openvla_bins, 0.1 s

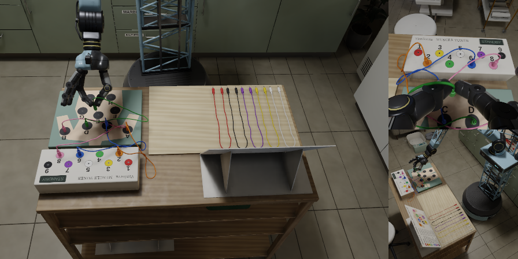R -361 -104 1246, 0 99 12, -100 1 -8, 1, tips 0 -13 176, 30 95 176, 0 11 178, -30 95 176. Base. Camera 1970, 6 -60 -80

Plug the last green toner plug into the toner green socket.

130 142 118 128 127 128 0 128 128 128 128 128 128 128 128 128 128 128 128 128 128 128
